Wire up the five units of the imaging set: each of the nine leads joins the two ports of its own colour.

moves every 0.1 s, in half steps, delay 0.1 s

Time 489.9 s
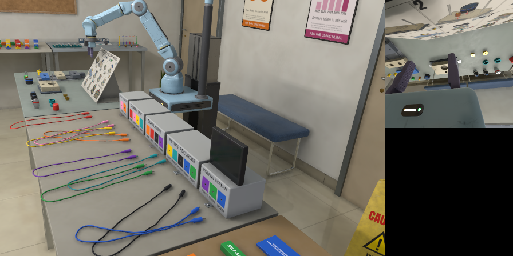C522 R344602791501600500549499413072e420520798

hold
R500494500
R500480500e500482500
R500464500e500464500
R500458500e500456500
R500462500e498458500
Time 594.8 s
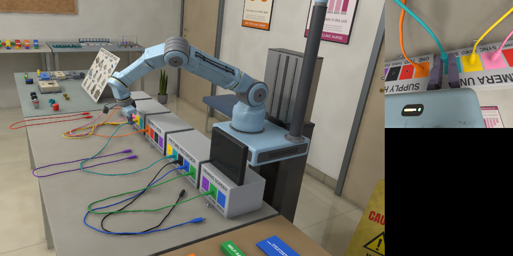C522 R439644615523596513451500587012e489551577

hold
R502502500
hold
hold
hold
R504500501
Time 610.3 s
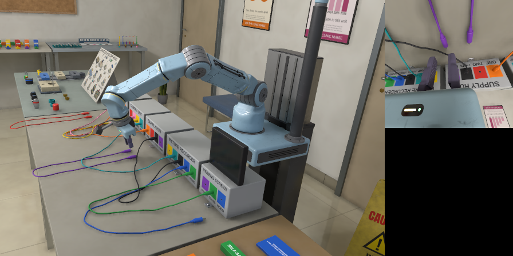C522 R446642552522597513448500585024e507554546

hold
R500500500
hold
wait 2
R500508500
R500520500
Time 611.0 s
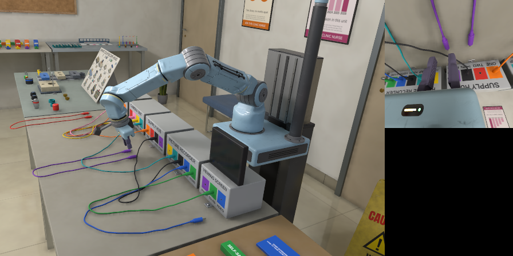C522 R446643552522597513448500585024e507555546

R500540500
R500552500
R506548503
R515536508
R517522510
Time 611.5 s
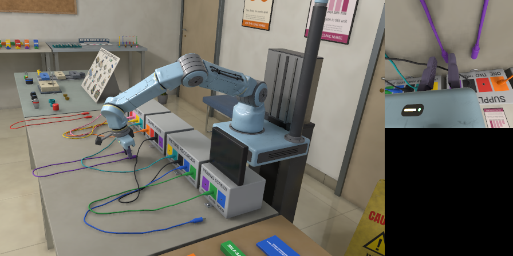C522 R447654553522597513448500585024e505561544

R515512510
R509506507
hold
hold
R500500500500500500476
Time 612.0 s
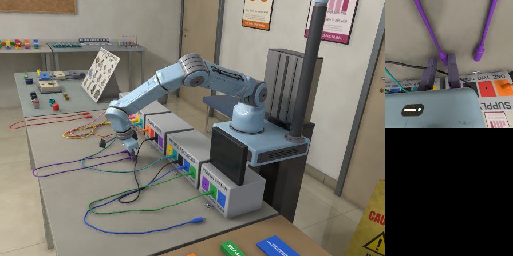C522 R449656554522597513448500585024e506560544

hold
hold
hold
hold
hold
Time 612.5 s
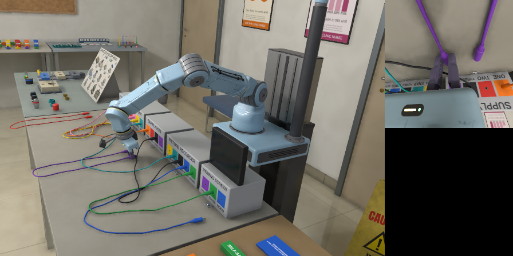C522 R449656554522597513448500585011e506560544

hold
hold
R492498499
R484496498
R478488499
R476476499
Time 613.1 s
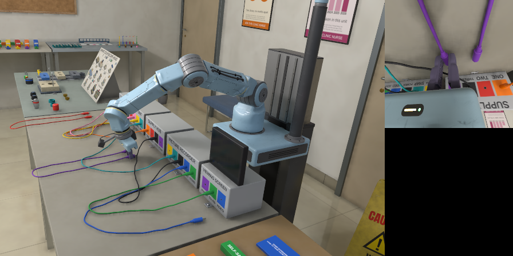C522 R447655554522597513448500585011e504561545

R486458500
R496446501
R500446498
R500456500
R500468500
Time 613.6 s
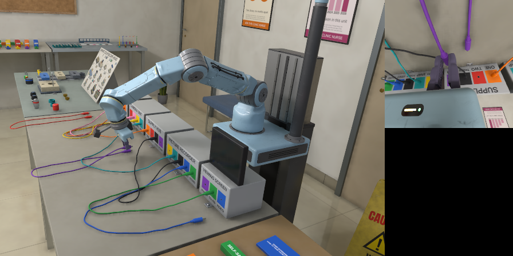C522 R444643554522597513448500585011e506555547

R500482500
R500492500
hold
hold
hold
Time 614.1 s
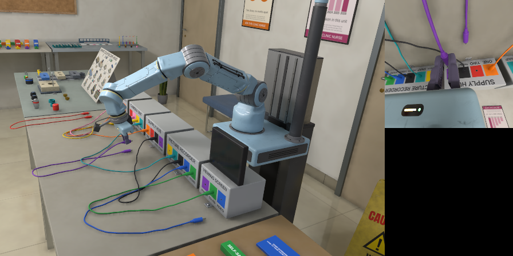C522 R444640554522597513448500585011e506553547

R507502491
R516500482
R530500466
R546500452
R561500438
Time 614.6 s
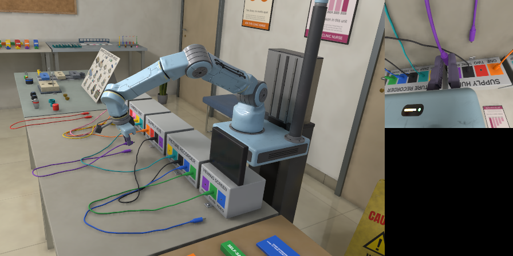C522 R449640548522597513448500585011e512551543

R568500429
R571500424500502500500e556484467
R573500422
R573498422500502498500
R573500422
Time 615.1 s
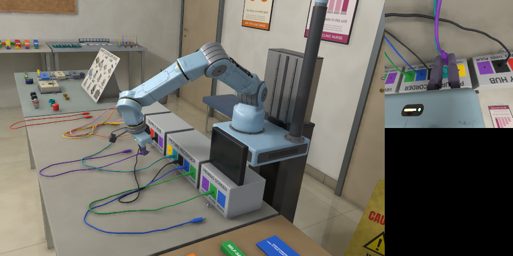C522 R468640528522597513449500586011e528548533

R573500422500502500500
R571500424
R573500422500502500500
R573500422
R571500424500502500500
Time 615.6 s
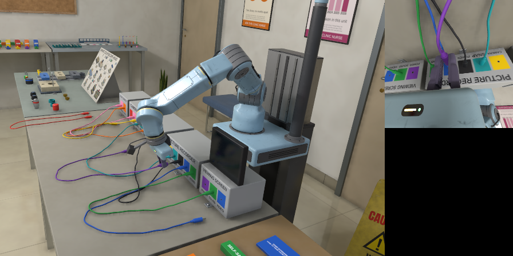C522 R489640506522597513450500587011e544548525

R571500424
R569502427
R568506435
R559516458
R546524482
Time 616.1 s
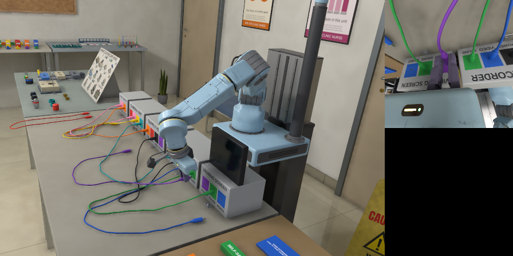C522 R509642486522597513451499587011e557552520

R530522498
R517518504
R506508503
hold
hold
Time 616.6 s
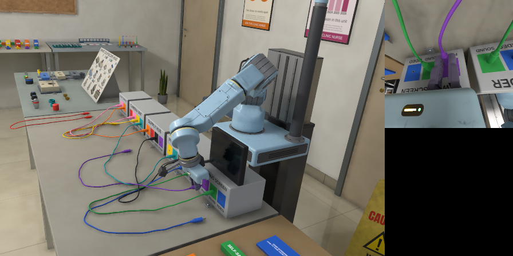C522 R514645486522597513451500587011e560553519

hold
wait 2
R504502503
R509502507
R511500507
R511500505
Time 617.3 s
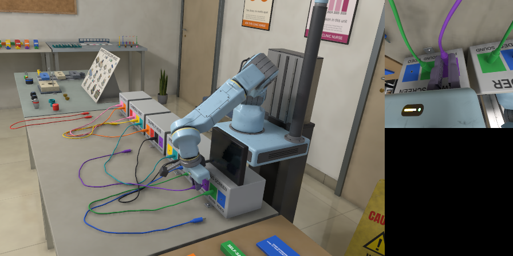C522 R515646487522597513451500587011e561552519

R511500507
R513498506
R515500508
R517500510
R520500512
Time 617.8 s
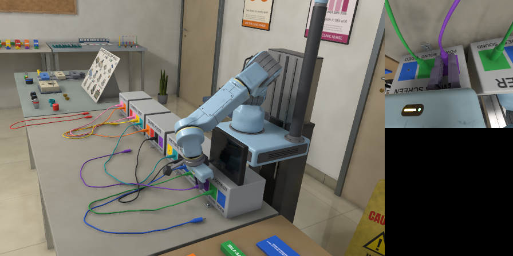C522 R517645488521597512451500587011e564550520

R520500512
R515500510
R517500510
hold
hold
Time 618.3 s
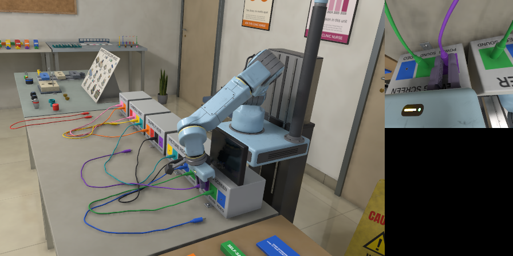C522 R518645489520597511451500587011e565549520

R509502505
R502500502
R500500500
R498500498
hold
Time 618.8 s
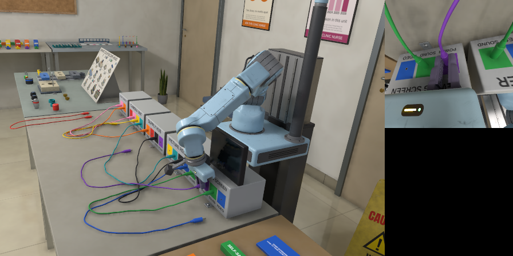C522 R518645489522597513451500587011e564550519

R498500498
hold
hold
R498500498500500500513
hold
hold
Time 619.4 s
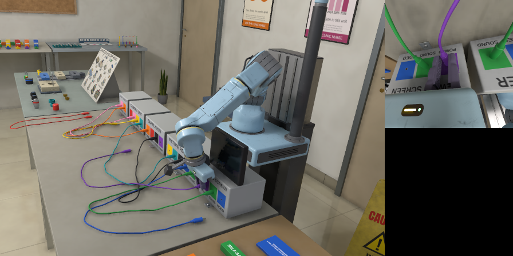C522 R518645489522597513451500587025e563550519

R500500498
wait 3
R498492498
R493482493498502500500
R487476475498504500500
R484478456500506500500
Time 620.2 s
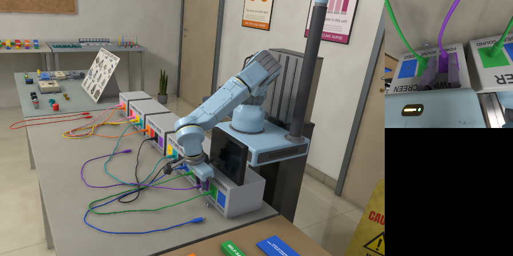C522 R517643488522597512452500587025e562550520

R484488434502508500500
R483498415500510500500
R484504409500510500500e467572478
R487506417500510500500e467578480
R489508431500508500500e462572487
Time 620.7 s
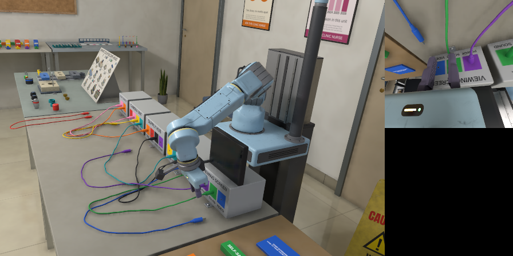C522 R512641467523597511459500591025e554566515

R489508447e461560495
R493506465498502500500
R497504476
R499502490
hold
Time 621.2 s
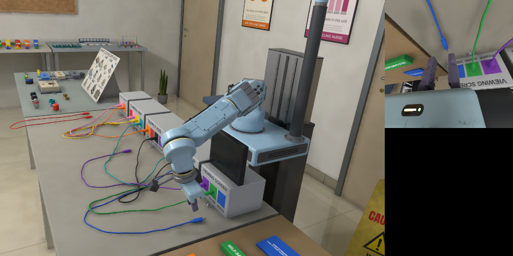C522 R510642456524597510461500592025e547576514

hold
hold
hold
R504506501
R506516503
R513530504
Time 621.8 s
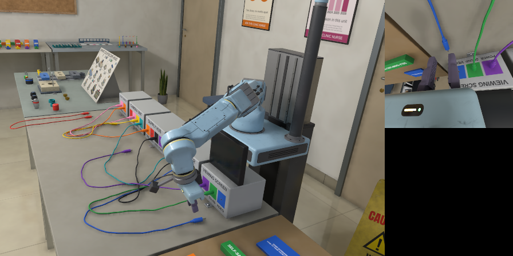C522 R511644456524597510462500592025e548576514

R517540506
R517544506
R513544504500498500500
R506536503
R502522502
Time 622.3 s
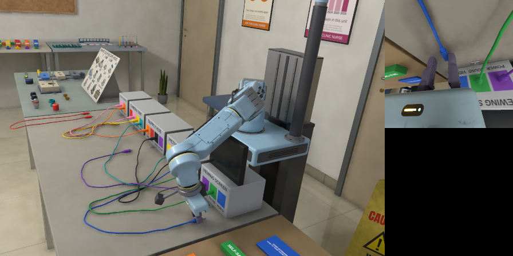C522 R515655457524597510461500592025e552579512

R502516504
hold
R505516505
R505514505504500499476
hold
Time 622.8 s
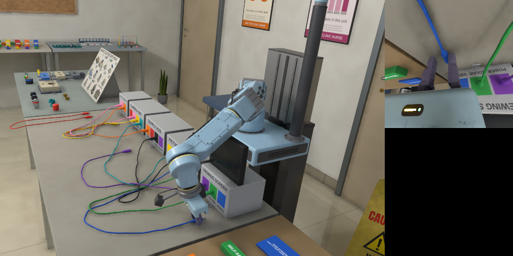C522 R514655457523597509461501592024e552579512

hold
hold
hold
hold
hold
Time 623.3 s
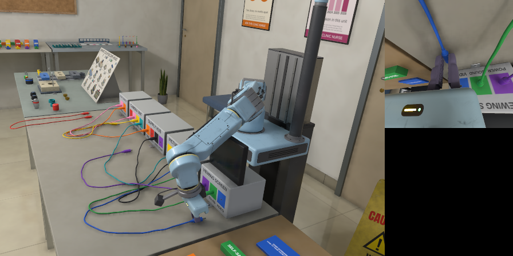C522 R514655457523597509461501592010e552580512

hold
R505508505
R505498507
R505476505502498498500
R504450501500494498500
R502436504500492500500
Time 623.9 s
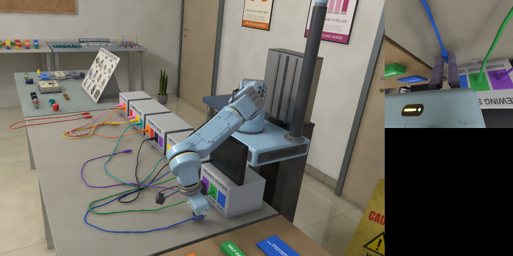C522 R515649458524597510459500591010e552576513

R507442509500492500500
R523462519500492500500
R532490528500490500500
R536514528
R531524522502496500500
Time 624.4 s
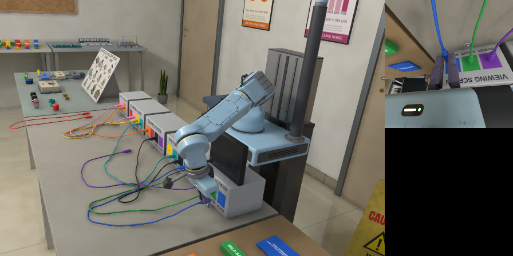C522 R521642463523597512452501588010e561565514

R522522513
R513516506
R504508503
hold
hold
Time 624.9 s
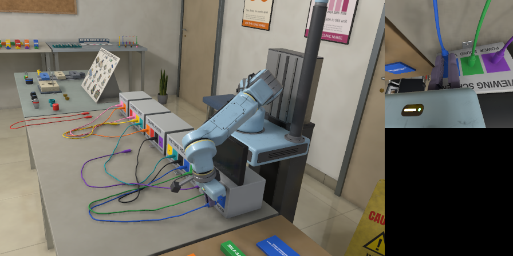C522 R525645465523596513451500587010e564564514

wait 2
R493502495
R486506488498500502500
R473510479
R464514474498500502500
R467526476498500502500
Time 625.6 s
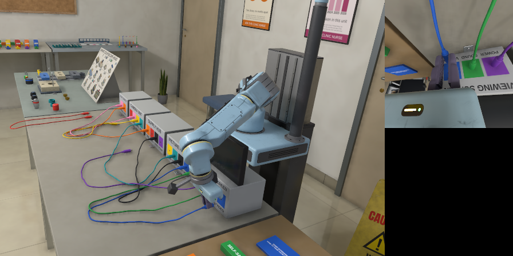C522 R520647462522597512451500587010e558570513

R475534481498500502500
R484532488498500502500
R493526495498500502500
R498512498
R500504500500500500514
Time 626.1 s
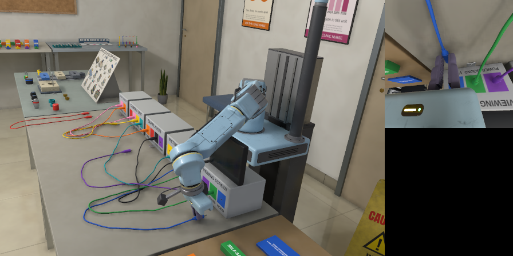C522 R516654458520597511451500587010e554577512

hold
hold
hold
hold
R498500502
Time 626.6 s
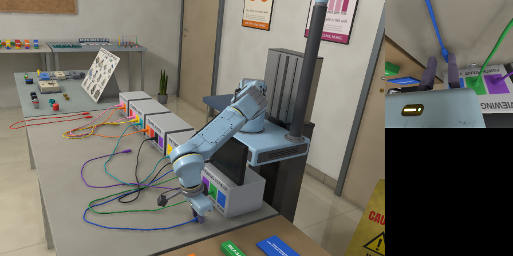C522 R515654458520597511451500587024e554577512

R499500504
hold
hold
R498502500
hold
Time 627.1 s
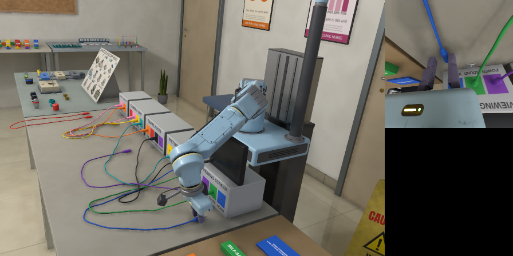C522 R515654459520597511451500587024e554577512

hold
hold
R502508502502500498500
R502514504503502496500
R502514504501502496500
R499516504
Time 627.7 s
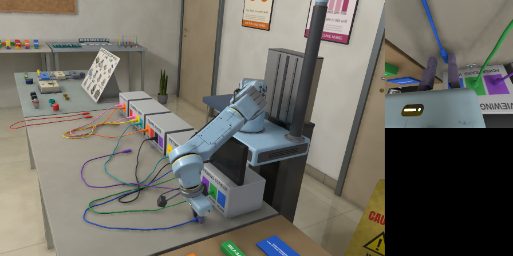C522 R516655459522597511452501588024e553578512

R499516504
hold
hold
R499516506504500499476
hold
hold
